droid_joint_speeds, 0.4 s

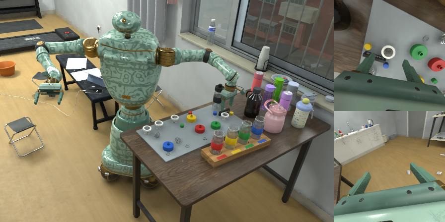R joints 71 84 -75 129 12 -36 -88, 557 -311 976, 92 25 -30, 26 -97 -1, 110. L joints 111 136 -101 104 116 -104 56, 128 652 858, 1 0 -100, 81 -58 1, 76. Torso joints 245. Base. Camera 1811 528 1840, -83 -13 -54, -19 98 6

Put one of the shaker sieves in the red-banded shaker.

[0.00, 0.00, 0.00, 0.00, 0.00, 0.00, 0.00, 0.00, 0.02, 0.01, -0.05, -0.01, -0.05, 0.05, -0.02, 0.31, 0.000, 0.000, 0.000, 0.000]
